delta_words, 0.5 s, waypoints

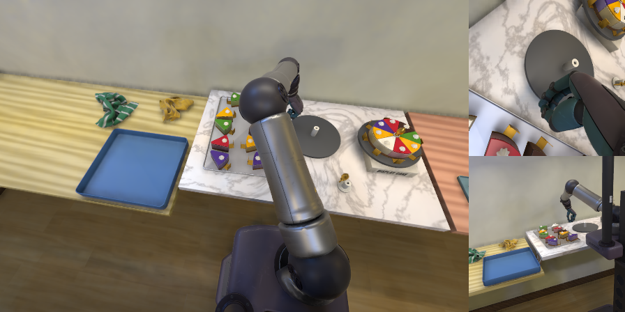R 225 648 625, -32 95 5, 94 33 -12, 0, tips 16 47 119, 23 54 123, 5 51 121, -10 40 63, -21 39 57. Base. Camera 740, 0 85 53, 100 0 0

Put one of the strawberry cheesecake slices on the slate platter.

R left 56 down 16 away 19 cw 5 tipleft 3 open 8t499488505i501504502m501508505r500500503l500500502 B500500500
